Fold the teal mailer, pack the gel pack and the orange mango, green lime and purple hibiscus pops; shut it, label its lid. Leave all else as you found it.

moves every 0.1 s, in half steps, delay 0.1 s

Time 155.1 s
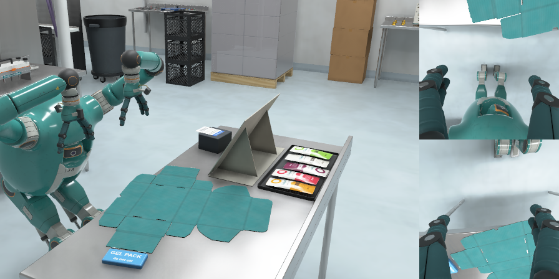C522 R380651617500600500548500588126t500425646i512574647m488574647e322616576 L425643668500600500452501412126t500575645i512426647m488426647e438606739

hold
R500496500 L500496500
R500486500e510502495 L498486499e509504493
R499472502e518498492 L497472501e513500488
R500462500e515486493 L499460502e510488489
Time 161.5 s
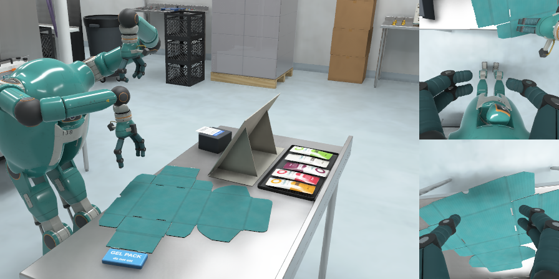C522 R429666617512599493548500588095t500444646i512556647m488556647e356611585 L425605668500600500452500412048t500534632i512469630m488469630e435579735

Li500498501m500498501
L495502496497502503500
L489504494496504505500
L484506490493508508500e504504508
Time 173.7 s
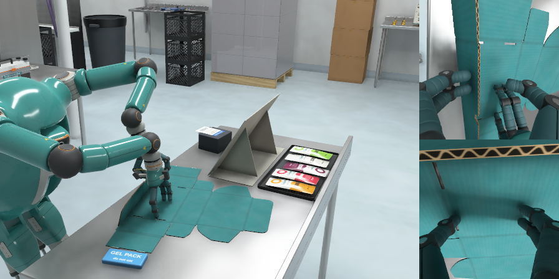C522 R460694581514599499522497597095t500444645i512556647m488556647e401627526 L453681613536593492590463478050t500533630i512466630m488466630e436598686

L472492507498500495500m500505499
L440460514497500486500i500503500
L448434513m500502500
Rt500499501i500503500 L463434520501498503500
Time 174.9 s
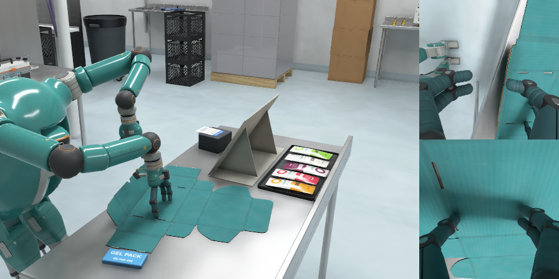C522 R460694581514599499522498597095t500443646i512556646m488556647e402627527 L429675639511599497597489478048t500533630i512468631m488468631e428592710

L480512531
hold
hold
L503502499
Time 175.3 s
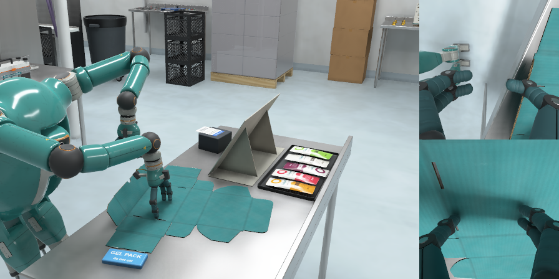C522 R460694581514599499522498597095t500443646i512556646m488556647e402627527 L423679647500600500597500477048t500533630i512468631m488468631e425594718

hold
L506520500
L513554498500502500500
L524566498
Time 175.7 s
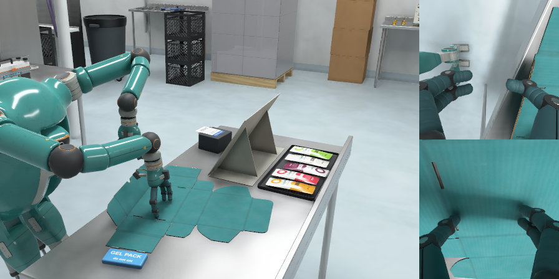C522 R460694581514599499522498597095t500443646i512556646m488556647e402627527 L423680647500600500597500477048t500533630i512468631m488468631e426595717

L536550496
L550520492e507506492
L563492491499502497500e502490488
L570480483498502495500
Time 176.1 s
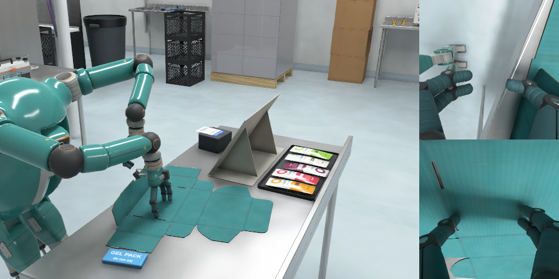C522 R460694581514599499522498597095t500443646i512556646m488556647e402627527 L432690646501600500597499476047t500533630i512468631m488468631e429600714

L572486473498500493500
L563496461498500493500
L548498445498500493500
Ri500503501 L521496435497500490500
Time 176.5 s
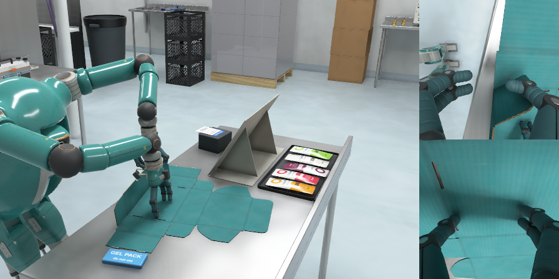C522 R460694581514599499522498597095t500443646i512556646m488556647e401627527 L446687640505600498597494476047t500533630i512468631m488468631e431599710

L490490435497500486500
L464488440496500482500e512484449
L450494444495500479500
L444506450495500479500
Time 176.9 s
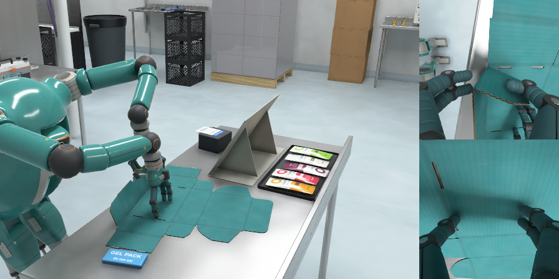C522 R460694581514599499522498598095t500443646i512556647m488556647e402627527 L444685627515599496596485476047t500533630i512468631m488468631e434599699

L444520456494500481500
L452528468497500486500t500501499
L469524485498500493500
L487514495499500497500
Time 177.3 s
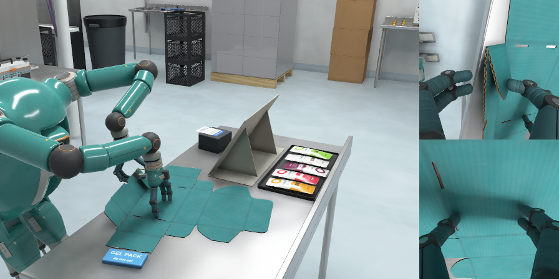C522 R460694581514599499522498598095t500443646i512556647m488556647e402627526 L433689618529596493593471477048t500534630i512468631m488468631e437601687

R496516499 L496506501t500499500
L517492511502500505500
L551470529505500515500
Rt500499500i500502500 L561444537504500518500
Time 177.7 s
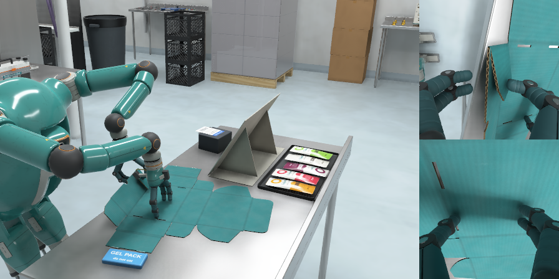C522 R460694581514599499522498598095t500443646i512556647m488556647e402627526 L432689618529596493593471477048t500534629i512468631m488468631e437601686

L540422530501500515500
L527414520501496509500
L524416515500490506500e478456530
L535440515494476504500e482468527
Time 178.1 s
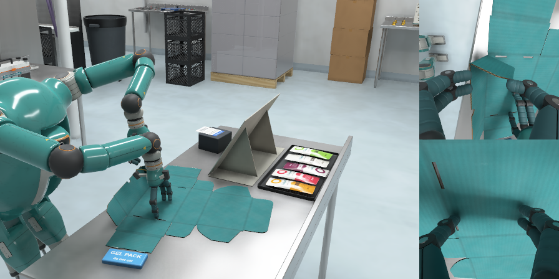C522 R460694581514599499522498598095t500443646i512556646m488556647e402627526 L442672625518598495596481479048t500533629i512468631m488468631e433592698

Re502498505 L555472518490460505500
L568496523487448506500
L573500522485442505500
Ri500501501 L570506523485442505500
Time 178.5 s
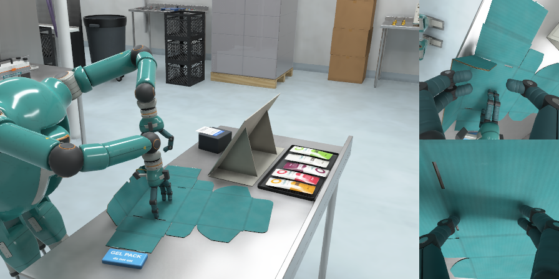C522 R460694581514599499522498598096t500443645i512556646m488556647e402626527 L454666629516598493598485511048t500533629i512468631m488468631e430589704

L572504524483444505500
L572504524483444505500
Rt500501500 L571504522485442505500
L569510516485444505500e506512496
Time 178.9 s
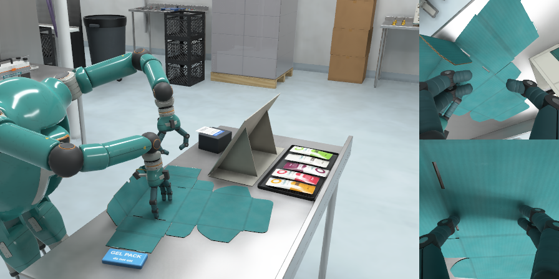C522 R460694581514599499522498598096t500443645i512556646m488556647e402626526 L469667634516598488584493553048t500533629i512468631m488468631e430593708

Ri500500501 L565518509485450505500e508512490
L559532500488454504500
L554544492490458503500
L550552486490462503500
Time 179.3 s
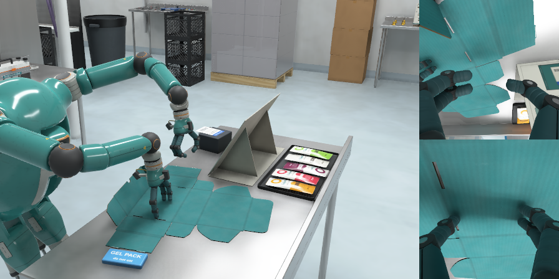C522 R460694581514599499522498598096t500443645i512556647m488556647e402627526 L482672635517597485559502581048t500533629i512468631m488468631e432596706

L547556483490462503500
L543556482490466503500
Ri500499501 L536552483491472501500
L528548487493478502500
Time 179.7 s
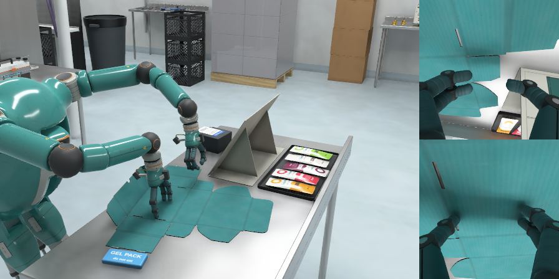C522 R460694581514599499522498598096t500443645i512556647m488556647e402627526 L492683632519597483535509593048t500533629i512468631m488468631e436605698

L518544492496486501500e505520481
L510540497
L504536499500498500500
Ri500498501 L500538500
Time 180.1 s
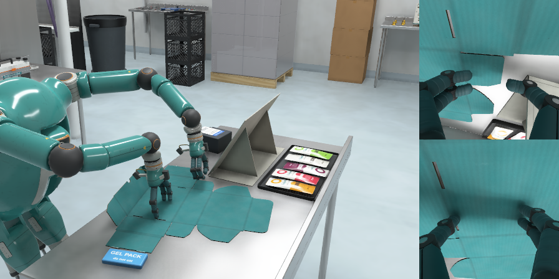C522 R460694581514599499522498598096t500443645i512556647m488556647e402626526 L495691630520596482527512596048t500533629i512468631m488468631e437610694

L502534501
L502528501
hold
Lt500500501
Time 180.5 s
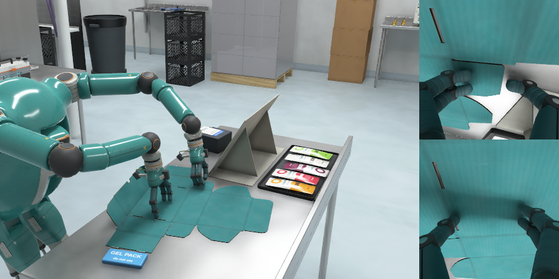C522 R460694581514599499522498598096t500443645i512556647m488556647e402626526 L495698630520596482527512596048t500533628i512468630m488468631e437614693

hold
Rt500502501 Lt500500502
Ri500497501 L495508496
L491508488
Rt500502500 L489506483
L490506481
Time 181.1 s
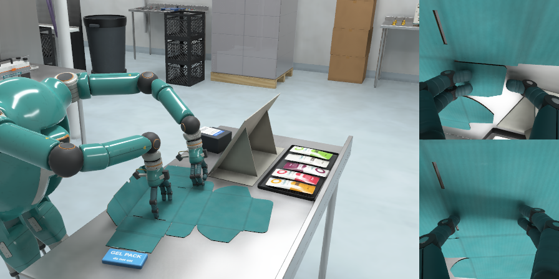C522 R460694581514599499522498598096t500443646i512556646m488556647e402626527 L495698629521596483527511596048t500533629i512468631m488468631e438614692

L493504485
L494498487497500501500
L495492490
L496488492t500495500
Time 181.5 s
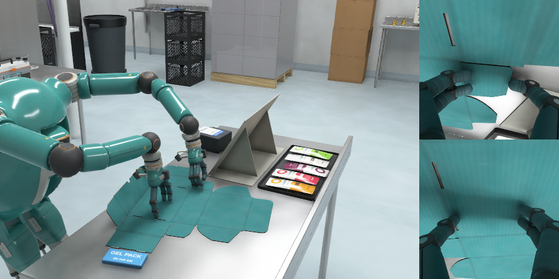C522 R460694581514599499522498598096t500443645i512556646m488556647e402626526 L494697628521596483526511596052t500537631i512468631m488468631e438613691

Ri500497501 L497478490495502502500t500493499
Rt500503501 L496468488490502503500
L495462483486504503500t500492498
L495460479482506504500t500491497e494488521
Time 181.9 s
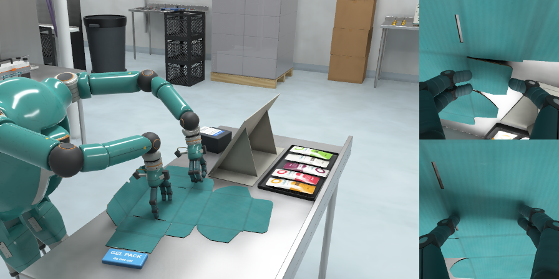C522 R460694581514599499522498598096t500443646i512555646m488556647e402626526 L493692627519596479527516595052t500538632i512468631m488468631e437612693

L492462476476506506500t500491497e494494523
Rt500504500 L491464473472506507500t500491498e496502524
Ri500499501 L496480492476506506500t500491498
Ri500500501 L507508528483506505500
